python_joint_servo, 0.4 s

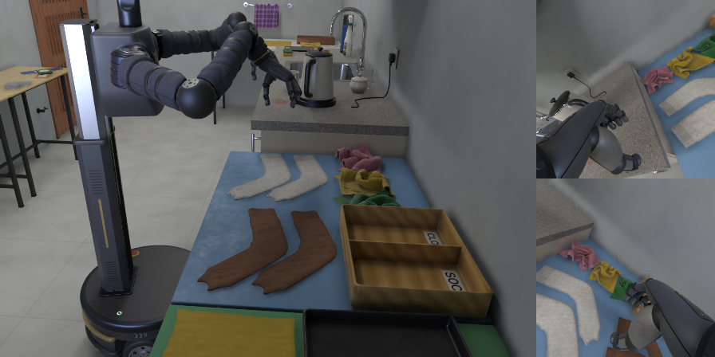R joints 82 58 -61 123 63 -98 66, 505 -244 308, 0 0 -100, 99 -17 0, 60, tips 15 9 124, 21 84 126, 4 85 125, -12 85 122, -27 88 110. L joints 85 41 -67 120 61 -99 70, 504 127 302, -1 0 -100, -100 1 1, 60, tips 15 -9 124, 21 -84 126, 4 -85 125, -12 -85 122, -27 -88 110. Torso joints 687. Base. Camera 291 -1519 670, 13 89 -43, 99 -13 2
right.servo_j([1.434, 1.006, -1.070, 2.139, 1.092, -1.713, 1.152])
right.gripper.move(0.060)
right.move_thumb(0.015, 0.009, 0.124)
right.move_index(0.021, 0.084, 0.126)
right.move_middle(0.004, 0.085, 0.125)
right.move_ring(-0.012, 0.085, 0.122)
right.move_little(-0.027, 0.088, 0.110)
left.servo_j([1.492, 0.714, -1.169, 2.103, 1.064, -1.734, 1.229])
left.gripper.move(0.060)
left.move_thumb(0.015, -0.009, 0.124)
left.move_index(0.021, -0.084, 0.126)
left.move_middle(0.004, -0.085, 0.125)
left.move_ring(-0.012, -0.085, 0.122)
left.move_little(-0.027, -0.088, 0.110)
torso.move(0.687)
base.move(0.000, 0.000, 0.000)

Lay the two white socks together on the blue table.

right.servo_j([1.357, 1.003, -1.127, 2.155, 0.972, -1.722, 1.305])
right.gripper.move(0.043)
right.move_thumb(0.015, 0.018, 0.124)
right.move_index(0.021, 0.078, 0.125)
right.move_middle(0.004, 0.079, 0.125)
right.move_ring(-0.012, 0.081, 0.122)
right.move_little(-0.028, 0.085, 0.109)
left.servo_j([1.459, 0.526, -1.278, 1.904, 0.928, -1.640, 1.240])
left.gripper.move(0.044)
left.move_thumb(0.015, -0.018, 0.124)
left.move_index(0.021, -0.078, 0.125)
left.move_middle(0.004, -0.079, 0.125)
left.move_ring(-0.012, -0.080, 0.122)
left.move_little(-0.028, -0.085, 0.109)
